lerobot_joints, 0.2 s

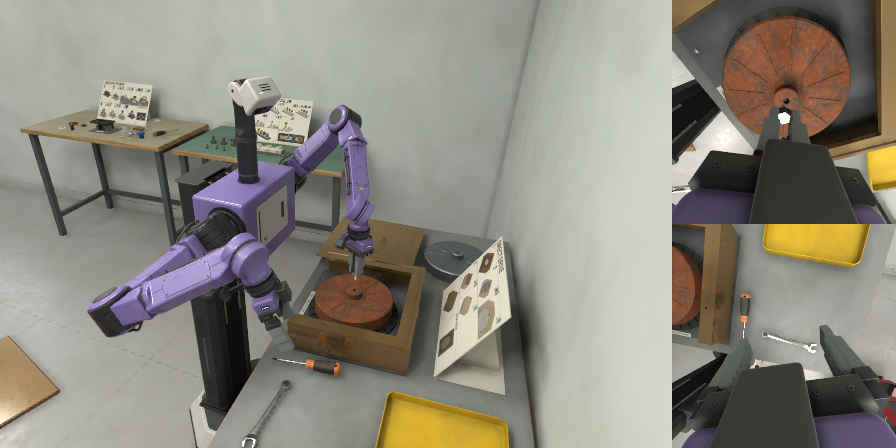R joints 126 107 83 128 -41 -118 39, 377 -408 277, 34 16 -93, 42 -91 0, 94. L joints 143 9 45 113 -25 -60 140, 402 33 168, 0 0 -100, 87 -50 0, 16. Torso joints 741. Base. Camera 716 -1067 941, -29 83 -47, 94 35 3
{"right_j1.pos": 126.0, "right_j2.pos": 107.4, "right_j3.pos": 82.7, "right_j4.pos": 128.2, "right_j5.pos": -40.8, "right_j6.pos": -117.8, "right_j7.pos": 38.7, "right_grip.pos": 100, "left_j1.pos": 143.0, "left_j2.pos": 9.3, "left_j3.pos": 44.7, "left_j4.pos": 113.2, "left_j5.pos": -24.9, "left_j6.pos": -60.1, "left_j7.pos": 139.8, "left_grip.pos": 17, "t1.pos": 740.6, "forward.pos": 0.0, "left.pos": 0.0, "turn_left.pos": 0.0}

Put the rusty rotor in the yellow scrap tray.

{"right_j1.pos": 126.0, "right_j2.pos": 107.4, "right_j3.pos": 82.8, "right_j4.pos": 128.3, "right_j5.pos": -40.8, "right_j6.pos": -117.9, "right_j7.pos": 38.9, "right_grip.pos": 100, "left_j1.pos": 147.6, "left_j2.pos": 17.9, "left_j3.pos": 40.9, "left_j4.pos": 119.2, "left_j5.pos": -26.2, "left_j6.pos": -62.2, "left_j7.pos": 136.9, "left_grip.pos": 0, "t1.pos": 740.6, "forward.pos": 0.0, "left.pos": 0.0, "turn_left.pos": 0.0}
